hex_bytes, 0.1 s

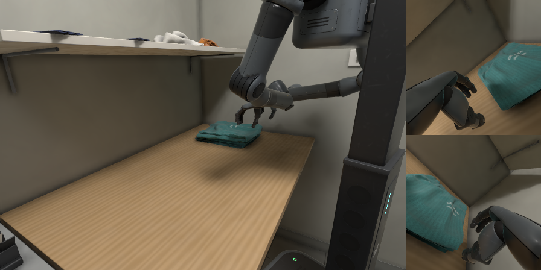R 366 308 1320, -15 93 34, -73 -33 60, 50, tips 17 14 124, 27 80 125, 6 80 124, -16 80 121. L 211 292 1086, -18 98 10, 83 20 -52, 50, tips 17 -14 124, 27 -80 125, 6 -80 124, -16 -80 121. Base. Camera 1251, -1 31 95, 100 3 0

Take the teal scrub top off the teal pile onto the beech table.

85F7F580F86388B7B77AC8008008008008008008008008008008008008008008008008008007B8800800800800800800800800800800800800800800800
